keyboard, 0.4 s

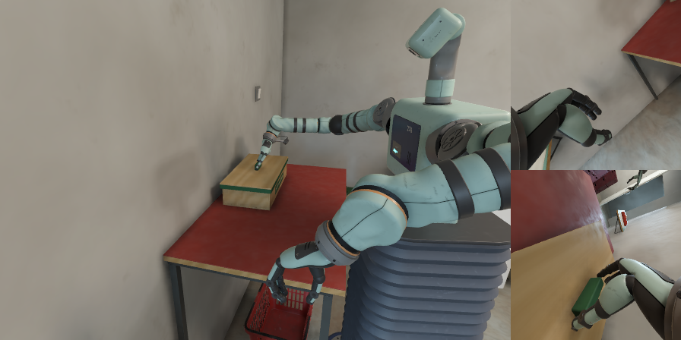R 19 442 1290, -37 92 10, -25 1 -97, 54, tips 11 -5 104, 11 85 105, 6 38 54. L 66 354 377, 0 100 0, 96 0 -28, 30, tips 13 -18 105, 18 -60 105, 3 -60 105. Base. Camera 564, 0 34 94, 100 0 0

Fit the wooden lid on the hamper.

R> z7 thumb 1 1 1 middle -1 -1 5
